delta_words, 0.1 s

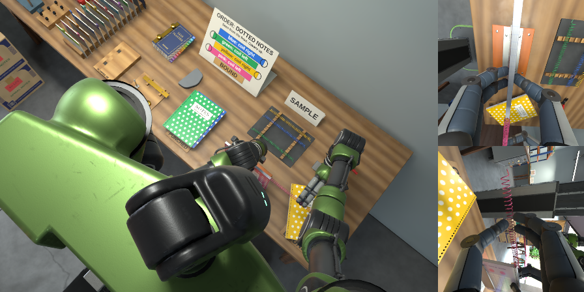R 263 1168 240, -63 28 -73, -22 -96 -18, 8, tips 0 -13 145, 12 12 145, -12 12 146. L 100 1185 372, 0 100 0, 67 0 74, 4, tips 0 10 144, 12 -11 146, -12 -10 146. Base. Camera 1336, -1 94 35, 100 1 0

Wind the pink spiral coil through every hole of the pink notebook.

R right 0 tipaway 0 close 8t500505498i500496498m500495498 L right 1 close 4t500493497i500504499m500508497 B500500500
